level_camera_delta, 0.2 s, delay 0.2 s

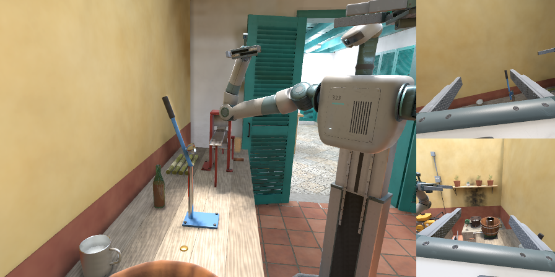R 154 -134 1177, -19 7 -98, -97 16 20, 128. L 360 -171 710, -96 8 26, 26 -1 96, 128. Camera 640, 0 23 97, 100 -2 0

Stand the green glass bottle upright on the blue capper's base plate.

R486508496502503498459
